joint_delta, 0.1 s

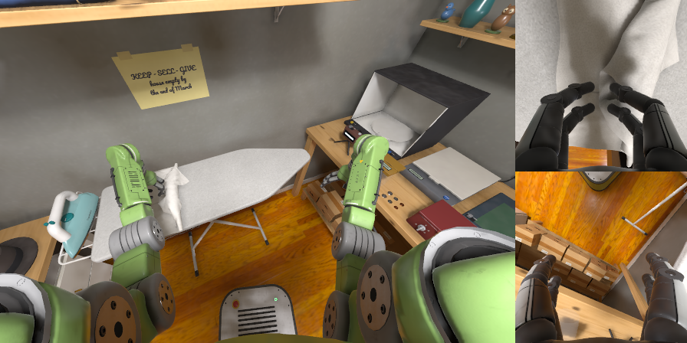R joints 28 -9 77 42 124 143 46, 473 -400 988, 0 0 -100, 64 77 0, 126, tips 18 -74 147, 18 74 147, -18 74 147, -18 -74 147. L joints 24 16 49 38 136 123 -140, 569 423 943, 5 6 -100, 29 -95 -4, 21, tips 18 19 146, 18 -17 146, -18 -17 146, -18 18 146. Torso joints 777. Base. Camera 110 -6 1618, 62 -6 -78, -9 -100 0

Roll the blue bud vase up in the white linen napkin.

L465414553592447484589487t500499500i500502500m500501500r500499500 B500500500
